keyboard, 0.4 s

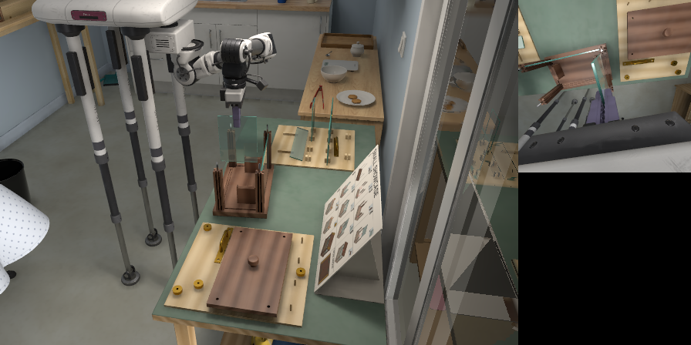R -76 608 1215, 0 100 0, -8 0 -100, 3. Base. Camera 965, -1 55 84, 100 1 0

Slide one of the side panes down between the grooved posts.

> a3 f20 s5 e1 x3
